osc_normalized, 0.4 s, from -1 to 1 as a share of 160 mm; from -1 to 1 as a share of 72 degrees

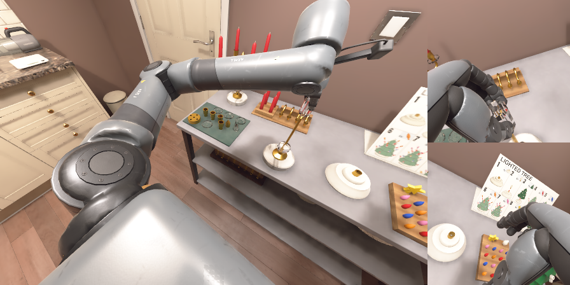R 490 -257 329, 1 1 -100, 97 -26 1, 96, tips 17 -13 122, 29 106 123, 6 107 125, -18 107 121. L 571 40 297, 9 -30 -95, -97 -24 -2, 23, tips 18 -26 123, 25 -65 124, 6 -67 125, -14 -42 56. Base. Head 38 50. Camera 110 47 540, 51 39 -77, 61 -79 0

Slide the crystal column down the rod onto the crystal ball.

[0.000, 0.000, 0.000, 0.000, 0.000, 0.000, -1.00, 0.000, 0.000, 0.000, 0.000, 0.000, 0.000, 0.000, 0.000, 0.000, 0.000, 0.000, 0.000, -0.006, 0.019, 0.067, 0.000, 0.000, 0.000, 0.82, -0.009, -0.001, 0.000, 0.000, 0.000, 0.000, 0.000, 0.000, 0.000, 0.000, 0.000, 0.000, 0.000, 0.000, 0.000, 0.000, 0.000]
